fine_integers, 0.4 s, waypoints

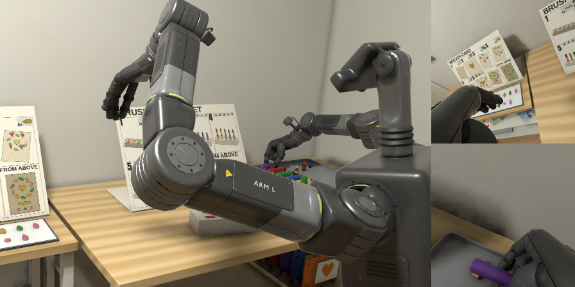R 655 -585 20, 13 35 -93, 94 -35 -1, 9, tips 15 29 124, 15 63 125, 6 44 75, -10 40 66, -22 39 60. L 499 281 333, 0 0 -100, -100 0 0, 96, tips 15 12 123, 21 -106 124, 4 -106 125, -13 -107 122, -28 -104 102. Base. Camera -176 999 543, 55 -80 -25, -81 -58 8
65468,-58498,1988,-23702,-16443,-4536,938,1535,2895,12419,1546,6283,12548,646,4384,7450,-990,4029,6603,-2150,3923,5981,49870,28116,33255,22213,-22212,-40,9600,1505,1199,12309,2111,-10565,12424,396,-10619,12530,-1255,-10691,12154,-2815,-10436,10222,0,0,0

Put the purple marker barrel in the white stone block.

65393,-58484,2478,-23763,-16392,-4563,0,1649,4998,11810,1748,4609,11979,646,4384,7151,-990,4029,6303,-2050,3923,5681,49876,28122,33228,22214,-22214,-22,9600,1502,1196,12309,2112,-10565,12424,395,-10618,12530,-1257,-10691,12154,-2817,-10436,10223,-17,16,2
